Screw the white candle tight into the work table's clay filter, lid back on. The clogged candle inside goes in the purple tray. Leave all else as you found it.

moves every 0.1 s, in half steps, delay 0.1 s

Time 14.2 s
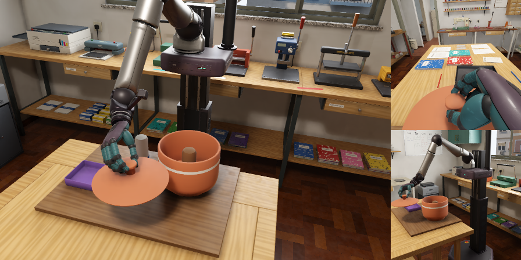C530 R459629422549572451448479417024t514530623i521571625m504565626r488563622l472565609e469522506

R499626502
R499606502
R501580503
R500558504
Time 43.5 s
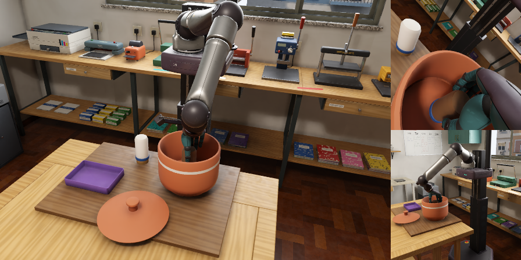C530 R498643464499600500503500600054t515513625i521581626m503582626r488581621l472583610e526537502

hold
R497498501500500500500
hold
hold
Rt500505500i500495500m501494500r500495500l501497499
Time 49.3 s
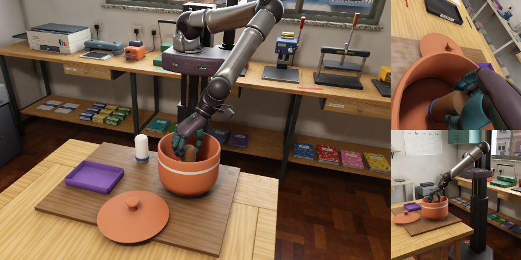C530 R500641464501600501418501443042t514519624i521575625m504577626r487569621l473571609e564532533

R499496502497496501500
Rt502525494i499486497m500489497r500498500
Rt502523494i499487497m500490497
hold
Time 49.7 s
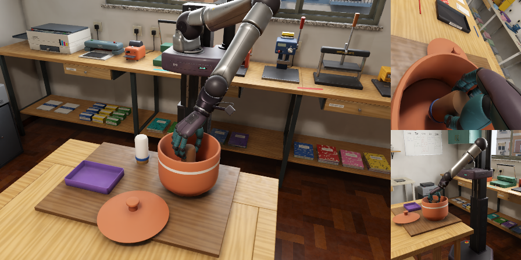C530 R500641464500600500422500437042t514519624i521575625m504577626r487569621l473571609e562529532

R499488502500504500500
R499470502500510500500
R499452504500532500500
R499434504500564500500
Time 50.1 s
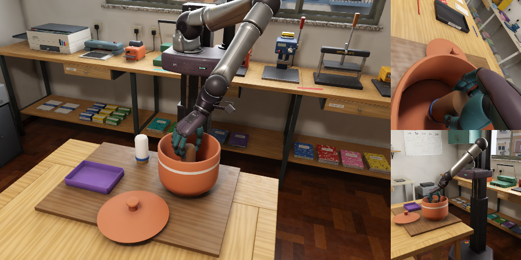C530 R500640464500600500421500439042t515519624i521575625m504577626r487568621l473571609e563529533

R499422502500596500500t501525494
R500412500500614500500t502528492i499484497m501489497
R499410502499624502500t502531491i499483496m501488497
R497410503501626503500t502533490i499482496r501498499
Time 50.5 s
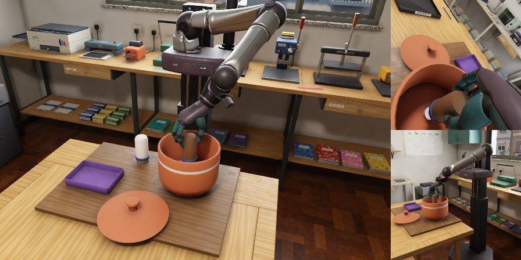C530 R500628464501600500402501479042t515519624i521575625m504577626r487568621l473571609e571541540

R492412504502628501500
R488418504502628501500r501497499
R479426505501628498500
R468436505500626496500
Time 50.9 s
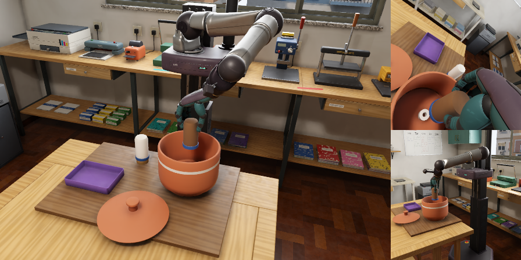C530 R500614463500600499413500550042t515519624i521575625m504577626r488568621l473571609e565544530

R449448505500624487500
R430460506499624478500e360436405
R407476508499624470500e323402413
R390488508501622464500e288386428
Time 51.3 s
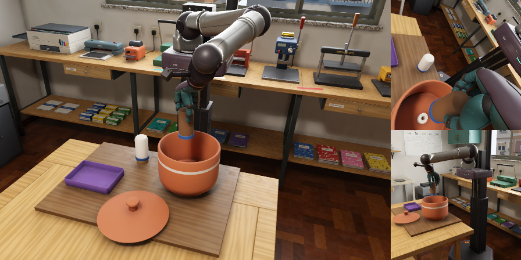C530 R494605464504600498467503594042t515519624i521575625m504577626r488568621l473571609e549539514

R379498509504620461500e260396445
R378500508507620458500e251424465
R378502508512618457500e249450488
R378504508517616455500e248472513
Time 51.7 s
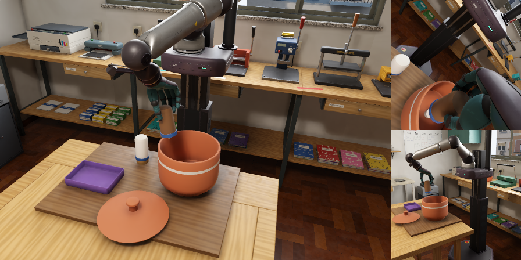C530 R476605464521597491536500593042t515519624i521575625m504577626r488568621l473571609e512523503

R378506508522614453500e247490538
R378508508525614450500e260512556
R382510507530612447500e288532564
R386518509535610445500e316548570
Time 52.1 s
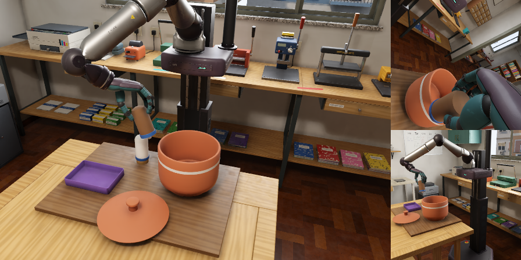C530 R457606464537592484583475550042t515519624i521575625m504577626r488568621l473571609e472520506

R395528508541606443500e345560568
R402538506545602442500e374566562
R411548505550600440500e399568554
R419558506553596439500
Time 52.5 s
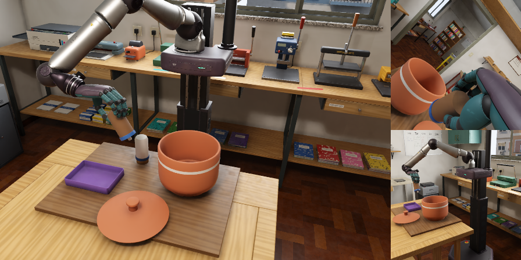C530 R439610465552582477582444487042t515519624i521575625m504577626r488568621l473571609e444528517

R427568507558594436500
R434578505560590435500
R443588504566584433500
R449598505568580431500
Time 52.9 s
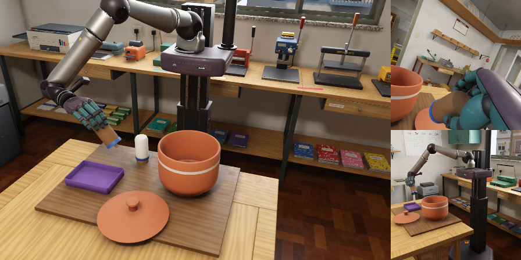C530 R426620465565570471537436433042t515519624i521575625m504577626r488568621l473571609e432538524

R457604506573574431500
R464608506574570432500
R471600504568560438500
R477582504555546450500
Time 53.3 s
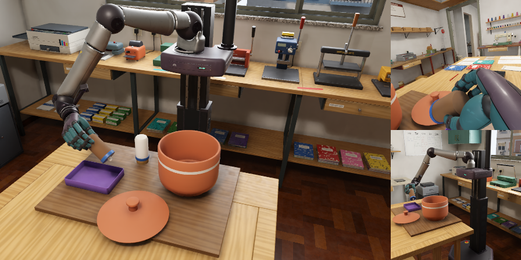C530 R419635465576554465482467407042t515519624i521575625m504577626r488568621l473571609e428547526

R486556503538530467500
R495530502521516482500
hold
hold
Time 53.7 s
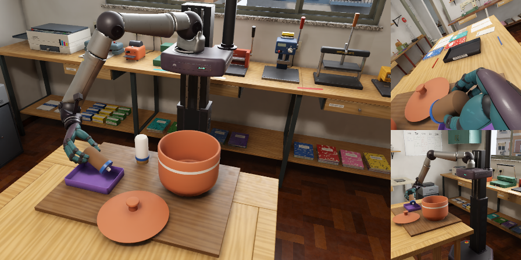C530 R416646465581545462458499409042t514519624i521575625m504577626r488568621l473571609e428552526

hold
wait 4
R504496501t503533490
hold
hold
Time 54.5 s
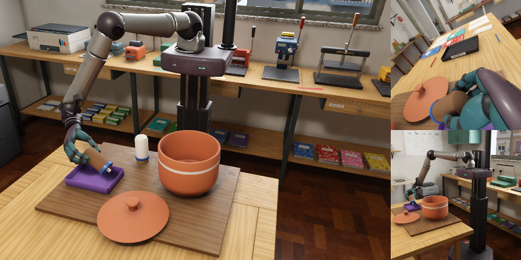C530 R416647465580545462457500410042t515519624i521575625m504577626r488568621l473571609e428552525

hold
R501514503
R501530503500502500500
R501546503
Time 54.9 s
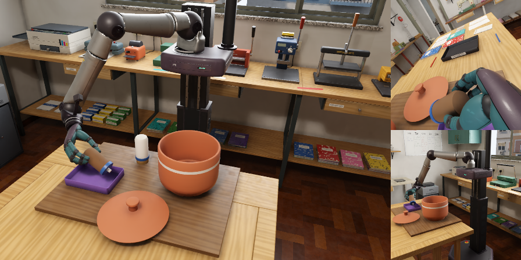C530 R416648465580545462457500410042t515519624i521575625m504577626r488568621l473571609e428552525

R501550503
R503546503
R503538503
R502522501
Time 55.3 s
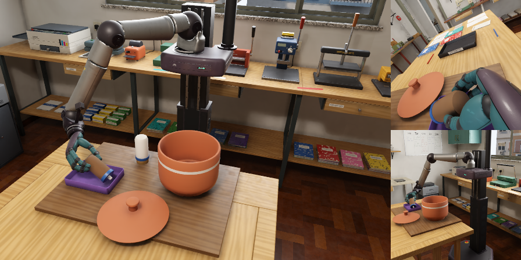C530 R416656465580545461456500410042t515519624i521575625m504577626r488568621l473571609e428559526

hold
hold
hold
R499504504508502518500t502529492i499484496m501489497r500498500
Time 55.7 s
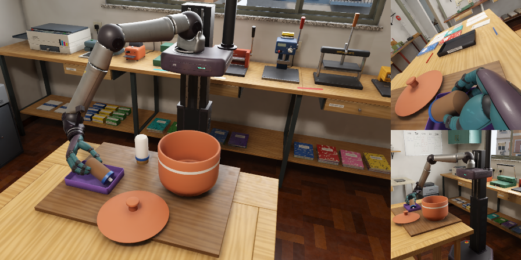C530 R416658465580545461456500410042t515519624i521575625m504577626r488568621l473571609e428562526

R495510507516502536500t502522495i500488498m501491498r500499500
R493514506524500550500t501518496i500490498m501493498
R493520506528500555500t499515497i499492499
R496522505528500555500t497513498i499492499m500494498r500499500
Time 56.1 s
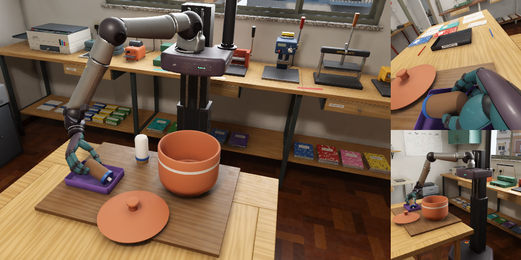C530 R414660466570562465456500410042t518519624i521575625m505577626r487569621l473571609e430556523

R498522506526500550500t496514498e540448466
R500514504517500534500t497520496i499490499m500493498r501497499
R500508504510498519500t499523495r501496499
Ri500490498r501495498
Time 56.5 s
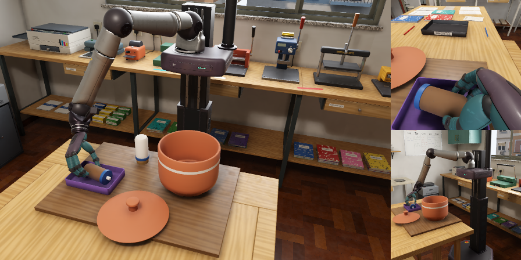C530 R413664467552582474455500410043t516517624i520575625m504576626r487571622l473571609e436547517

hold
R502500501501500503500t498522495
Rr501496499
hold
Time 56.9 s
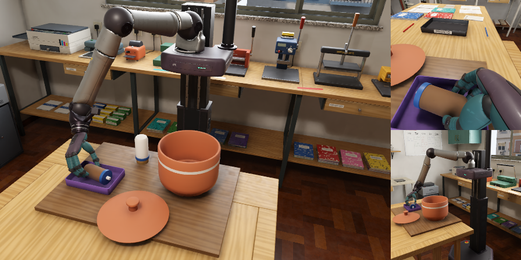C530 R413665467550583475456500410043t516517624i521574625m504576626r487571622l473571609e437547517

Rt498524495i499489499m500492498
Rt499512498i500495499m500496499r500498499
Rt501500500i500499500m500499500r500499500
Rt500498500i500502500m500502500r500502500l500502500
Rt500496500i500504500m500504500r500504500l500505500
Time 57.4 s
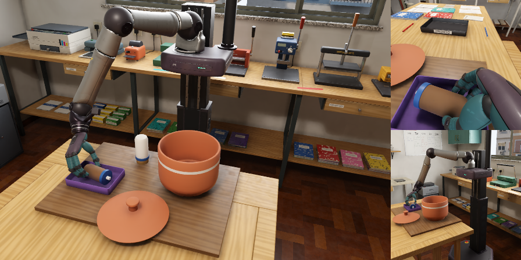C530 R413665467550583475456500410045t517516625i521575625m504577626r487571622l473571609e437547517

Rt499490499i500511500m500511499r500514500l499515500
Rt499489499i500513500r500513500l499518500
Rt499494500i500507500r500511499
hold
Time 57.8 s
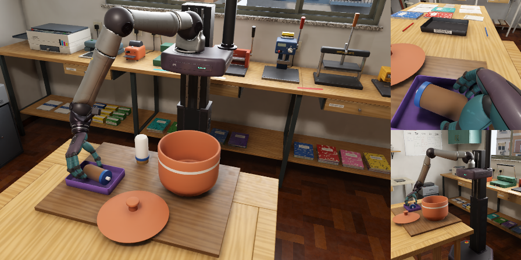C530 R413665467550583476456500410066t516506624i521587625m504587625r487585622l472589609e437547517

Rr500502500l500500501
hold
hold
hold
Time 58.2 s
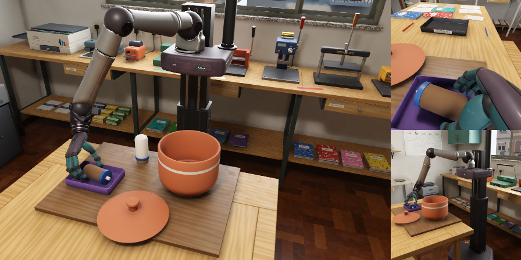C530 R413665467550583476456500410067t515506624i521587625m504588625r487588622l473589609e437546517

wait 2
R501496503
hold
R503486503497494503500
R509468505494486511500
R514436507490470520500
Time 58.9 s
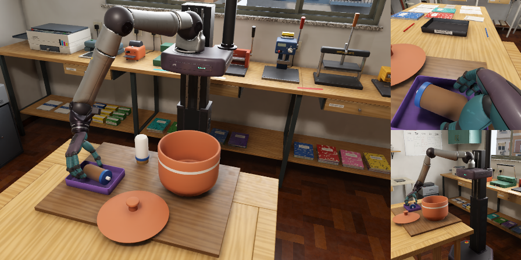C530 R413664467549583476457499410067t515506624i521587625m504588625r487588622l473589609e437546517

R522400510486454531500
R530374517483438539500
R542358524481424544500
R564368539484410549500
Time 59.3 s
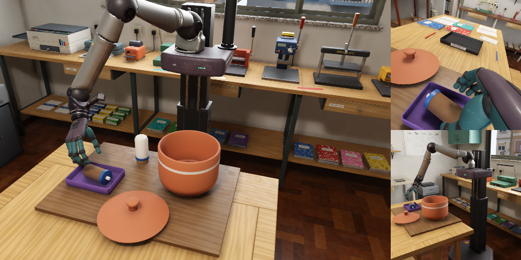C530 R416648469540590481484486402067t515506624i521587625m504588625r487588622l473589609e441535517

R591392555486402550500
R614430572491398548500m500499500
R629468584497402544500
R634494588501408537500
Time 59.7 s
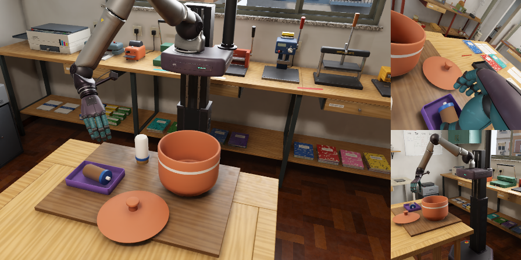C530 R430632479520597490541482411067t515506624i521587625m504588625r487588622l473589609e452516518

R628508586505416532500
R611510573507428526500
R587508558508444520500
R557506541506462513500
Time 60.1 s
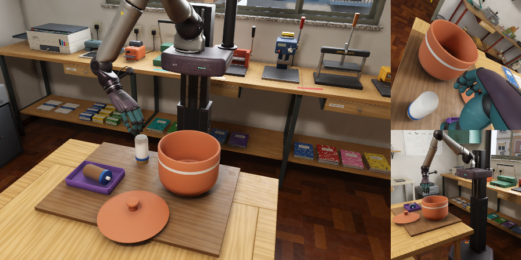C530 R449632492504600497579495439066t515506624i521587625m504587625r487588622l473589609e465507517

R530504524
hold
R502500505502498501500
hold
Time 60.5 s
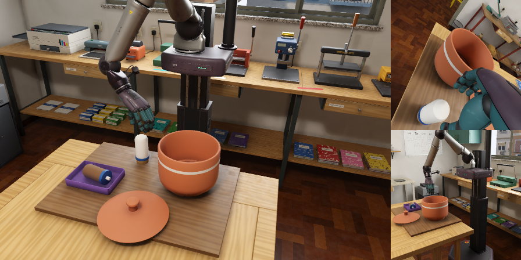C530 R454633496500600499586500449066t515506624i521587625m504587625r487588622l473589609e470505516

hold
R500522504500488500500t500505500i500495500m500495500r500495500l500497500
R500544504500476500500t500508500m500498500l500496500
R498568506500466500500t500504500m500496500l500499499
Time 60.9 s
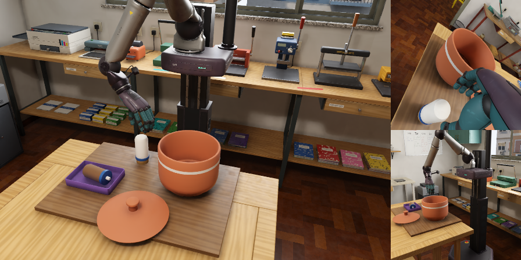C530 R454635496500600500588500452061t515508624i521585625m504585625r487585622l473585610e470506516

R497574503500462500500t500510499i500493500m500497499l499501499
R499572504500464500500t500499500i500499500m500498500l499502499
R500564504500468500500t500498500l499503499
R500542504500478500500
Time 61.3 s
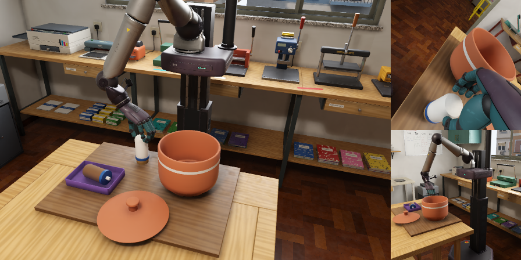C530 R454647496500600500596500471052t515514624i521580625m504582625r487583622l474581611e467516510

hold
R499506502
hold
hold
hold
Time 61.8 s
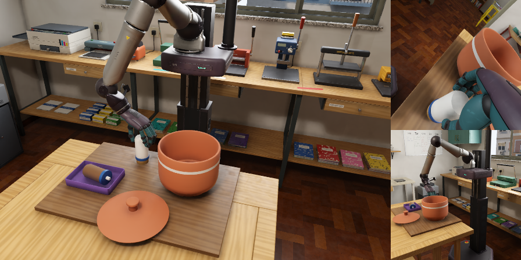C530 R454651497500600500598500478055t515511624i521582625m504582625r487583622l474581611e466522507

hold
hold
R499498502
R497498501
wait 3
Rt500505500i500495500m500495500r500495500l499505498
Rl499505498
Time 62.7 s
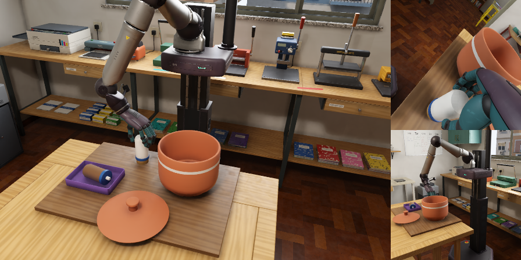C530 R454651496500600500598500478055t515512624i521581625m504582625r487583622l474581611e466522507

R501500503t500505500i500495500m500495500r500495500l499504498
Rt500504500i500501500m500495500r500495500l499504498
Rt500499500m499500500r500495500
Rt500511499i500494500m500498500r500496500l499492498
